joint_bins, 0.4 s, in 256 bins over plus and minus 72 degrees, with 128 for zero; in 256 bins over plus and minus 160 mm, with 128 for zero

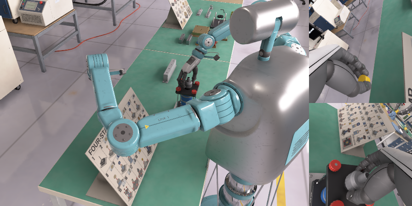R joints 116 36 -125 109 117 -29 -28, 434 -73 1000, 0 0 -100, 16 99 0, 45, tips 15 17 125, 24 77 126, 6 78 126. L joints 68 69 -40 100 81 -78 5, 511 382 1117, 0 0 -100, -94 34 0, 13, tips 16 -31 124, 24 -57 125, 7 -61 125. Torso joints 339. Base. Camera -310 844 1783, 58 -54 -62, -68 -74 0

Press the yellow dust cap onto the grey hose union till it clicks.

104 114 158 90 153 65 41 121 128 128 128 128 128 128 128 128 128 128 128 128 128 128 128 128 0 128 128 128 128 128 128 128 128 128 127 128 128 128
